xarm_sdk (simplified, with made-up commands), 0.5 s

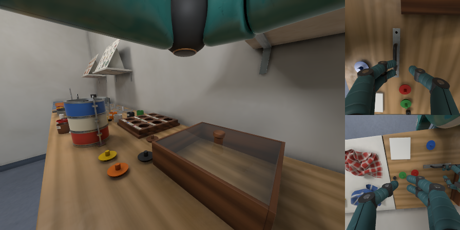R 290 -300 283, 0 -1 -100, 5 100 -1, 17, tips 0 -17 145, 12 17 147, -12 16 147. L 348 -78 101, 0 1 -100, 100 -3 0, 26, tips 0 22 146, 12 -21 147, -12 -22 147. Base. Head 46 14. Camera 173 67 230, 68 70 -25, 72 -70 0
right.set_servo_cartesian([290.1, -300.4, 282.6, -179.6, -0.2, 177.3])
right.set_gripper_position(113)
right.move_thumb(0.0, -17.3, 145.3)
right.move_index(11.5, 16.6, 146.8)
right.move_middle(-11.5, 16.4, 146.5)
left.set_servo_cartesian([348.4, -78.2, 100.9, 179.8, -0.8, 88.3])
left.set_gripper_position(176)
left.move_thumb(0.0, 22.1, 145.5)
left.move_index(11.5, -20.8, 146.9)
left.move_middle(-11.5, -21.5, 146.7)
base.move(0.0, 0.0, 0.0)
head.move(45.9, 14.3)

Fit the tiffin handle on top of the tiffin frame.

right.set_gripper_position(115)
right.move_thumb(0.0, -17.4, 145.1)
right.move_index(11.5, 17.2, 146.7)
right.move_middle(-11.5, 16.7, 146.6)
left.set_servo_cartesian([327.0, -76.9, 95.5, 179.8, -0.8, 88.8])
left.move_thumb(0.0, 22.7, 145.6)
left.move_index(11.5, -20.7, 147.0)
left.move_middle(-11.5, -21.4, 146.8)
base.move(0.1, 0.1, 0.0)
head.move(45.8, 14.3)
